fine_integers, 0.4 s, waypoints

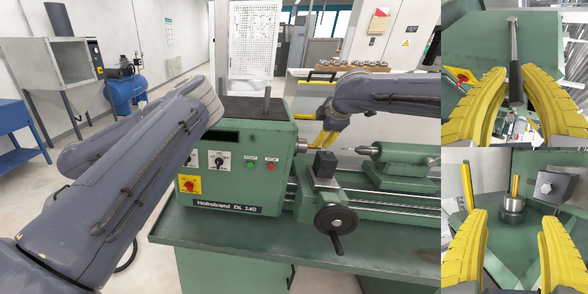R 821 -79 427, 66 13 -74, -73 -14 -67, 80. L 611 473 373, 94 -19 -28, 30 7 95, 20. Camera 105 31 719, 82 30 -49, 34 -94 0
82124,-7856,42726,-19311,15951,-6148,8042,61103,47323,37335,14248,13199,8476,2023

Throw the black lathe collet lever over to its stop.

82320,-7788,42619,-19321,15961,-6148,7966,60974,47243,36409,14472,13278,8387,1178
